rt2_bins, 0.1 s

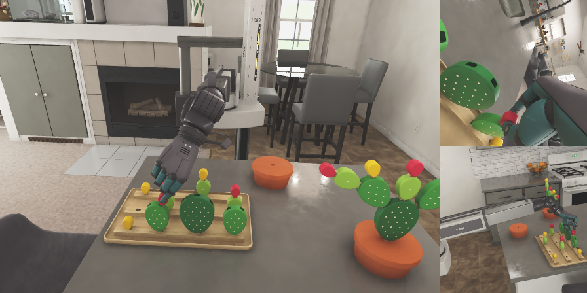R 874 -236 125, -5 -49 -87, 98 -18 4, 0, tips 16 35 121, 16 61 122, 7 33 70, -8 29 64, -17 31 56. Base. Camera 1416 -187 507, -89 12 -43, 13 99 2

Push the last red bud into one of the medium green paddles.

0 128 128 128 128 128 128 255 125 115 134 125 142 134 128 128 128 128 128 128 128 128 127 128 128 128
